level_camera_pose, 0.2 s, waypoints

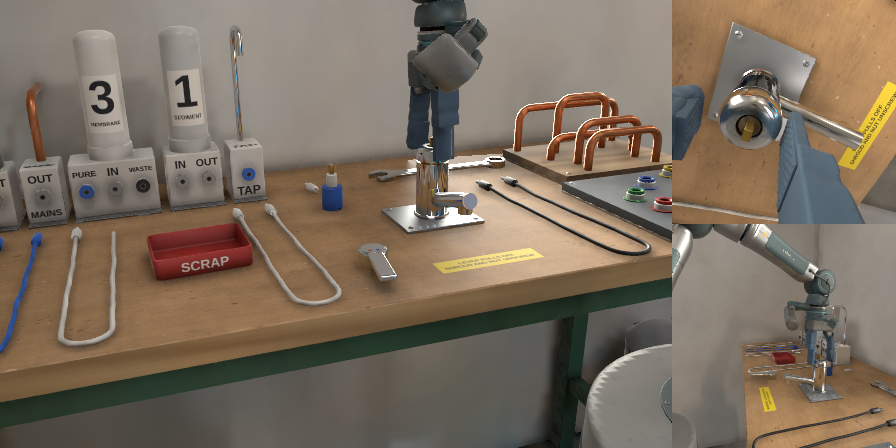R 151 245 952, 3 100 -6, 39 -7 -92, 62. Camera 360, -1 35 94, 100 3 0
R538561488503600494539493408062

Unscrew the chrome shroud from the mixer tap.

R534561487500600494493494400062
